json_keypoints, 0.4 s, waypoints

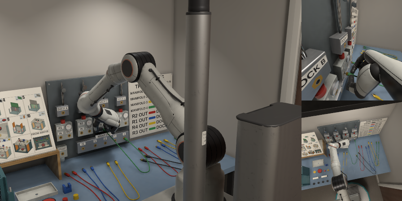R 843 -121 134, 52 -6 -86, -12 -99 0, 0, tips 25 52 154, 26 79 156, 9 64 89, -15 61 79, -31 59 72. Base. Camera -507 652 689, 75 -61 -25, -63 -77 -1
{"arm": {"points": [780.9, -113.8, 236.1, 843.8, -110.9, 133.6, 841.5, -130.8, 133.5], "thumb": [25.1, 51.5, 154.1], "index": [26.2, 78.7, 156.3], "middle": [9.3, 64.1, 88.8], "ring": [-14.7, 61.2, 79.0], "little": [-31.2, 59.3, 71.9]}, "base": [0.0, 0.0, 0.000]}

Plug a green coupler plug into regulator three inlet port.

{"arm": {"points": [784.7, -114.0, 236.1, 847.9, -110.9, 133.7, 845.5, -131.1, 133.6], "thumb": [26.5, 56.0, 152.1], "index": [27.0, 74.5, 154.3], "middle": [9.3, 64.6, 88.4], "ring": [-14.2, 61.0, 79.1], "little": [-30.5, 59.1, 72.0]}}
